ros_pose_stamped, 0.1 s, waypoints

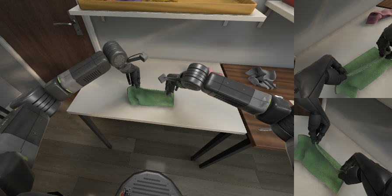R 532 -30 84, 0 15 -99, 97 25 3, 0, tips 15 37 125, 19 52 126, 4 51 125, -12 47 122, -28 49 109. L 548 128 92, -24 -18 -95, -97 7 23, 0, tips 14 -41 125, 20 -49 125, 4 -50 125, -13 -47 121, -27 -49 110. Base. Head 8 46. Camera 120 12 536, 62 10 -78, 14 -99 -1
right_pose: {position: {x: 0.5318, y: -0.0303, z: 0.0840}, orientation: {x: -0.610, y: -0.789, z: -0.057, w: 0.046}}
right_gripper: {position: 0.0000}
right_thumb: {thumb_x: 0.0150, thumb_y: 0.0375, thumb_z: 0.1250}
right_index: {index_x: 0.0188, index_y: 0.0520, index_z: 0.1260}
right_middle: {middle_x: 0.0038, middle_y: 0.0515, middle_z: 0.1254}
right_ring: {ring_x: -0.0124, ring_y: 0.0474, ring_z: 0.1220}
right_little: {little_x: -0.0278, little_y: 0.0493, little_z: 0.1088}
left_pose: {position: {x: 0.5481, y: 0.1280, z: 0.0921}, orientation: {x: 0.682, y: -0.715, z: -0.017, w: 0.153}}
left_gripper: {position: 0.0000}
left_thumb: {thumb_x: 0.0139, thumb_y: -0.0409, thumb_z: 0.1249}
left_index: {index_x: 0.0203, index_y: -0.0492, index_z: 0.1252}
left_middle: {middle_x: 0.0042, middle_y: -0.0505, middle_z: 0.1250}
left_ring: {ring_x: -0.0128, ring_y: -0.0471, ring_z: 0.1214}
left_little: {little_x: -0.0271, little_y: -0.0490, little_z: 0.1096}
base: {forward: 0.0000, left: 0.0000, turn_left: 0.000}
head: {pan: 0.141, tilt: 0.802}

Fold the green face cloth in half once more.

right_pose: {position: {x: 0.5228, y: -0.0377, z: 0.0960}, orientation: {x: -0.584, y: -0.808, z: -0.064, w: 0.049}}
right_gripper: {position: 0.0003}
right_thumb: {thumb_x: 0.0188, thumb_y: 0.0702, thumb_z: 0.1093}
right_index: {index_x: 0.0189, index_y: 0.0331, index_z: 0.1180}
right_middle: {middle_x: 0.0048, middle_y: 0.0430, middle_z: 0.1211}
right_ring: {ring_x: -0.0124, ring_y: 0.0477, ring_z: 0.1220}
right_little: {little_x: -0.0278, little_y: 0.0497, little_z: 0.1088}
left_pose: {position: {x: 0.5226, y: 0.1295, z: 0.1071}, orientation: {x: 0.664, y: -0.740, z: 0.025, w: 0.109}}
left_gripper: {position: 0.0006}
left_thumb: {thumb_x: 0.0191, thumb_y: -0.0732, thumb_z: 0.1089}
left_index: {index_x: 0.0193, index_y: -0.0310, index_z: 0.1168}
left_middle: {middle_x: 0.0048, middle_y: -0.0420, middle_z: 0.1203}
left_ring: {ring_x: -0.0128, ring_y: -0.0479, ring_z: 0.1219}
left_little: {little_x: -0.0270, little_y: -0.0489, little_z: 0.1096}
base: {forward: -0.0003, left: 0.0000, turn_left: 0.000}
head: {pan: 0.143, tilt: 0.802}
